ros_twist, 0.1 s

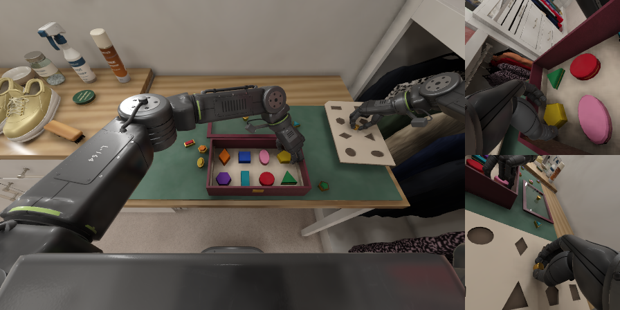R 532 -435 81, 0 0 -100, 57 82 0, 8, tips 13 29 104, 20 50 105, 6 50 105, -8 34 50, -18 33 45. L 436 -181 55, 14 -19 -97, 79 61 0, 48, tips 13 -8 104, 20 -69 105, 5 -68 105, -8 -34 50, -18 -34 45. Base. Head 0 57. Camera 125 -4 538, 54 0 -84, 0 -100 0

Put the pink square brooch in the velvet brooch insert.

right_twist: {linear: {x: -0.025, y: 0.169, z: 0.109}, angular: {x: 0.05, y: -0.03, z: -0.78}}
right_gripper: {position: 0.000}
right_thumb: {thumb_x: 0.000, thumb_y: 0.000, thumb_z: 0.000}
right_index: {index_x: 0.000, index_y: 0.000, index_z: 0.000}
right_middle: {middle_x: 0.000, middle_y: 0.000, middle_z: 0.000}
right_ring: {ring_x: 0.001, ring_y: 0.004, ring_z: -0.014}
right_little: {little_x: 0.000, little_y: 0.000, little_z: 0.000}
left_twist: {linear: {x: 0.073, y: 0.153, z: 0.149}, angular: {x: 0.08, y: 0.09, z: 0.57}}
left_gripper: {position: 0.048}
left_thumb: {thumb_x: 0.000, thumb_y: 0.000, thumb_z: 0.000}
left_index: {index_x: 0.000, index_y: 0.000, index_z: 0.000}
left_middle: {middle_x: 0.000, middle_y: 0.000, middle_z: 0.000}
left_ring: {ring_x: 0.000, ring_y: 0.000, ring_z: 0.000}
left_little: {little_x: 0.000, little_y: 0.000, little_z: 0.000}
cmd_vel: {linear: {x: 0.000, y: 0.000}, angular: {z: 0.00}}
head: {pan: 0.00, tilt: 0.00}
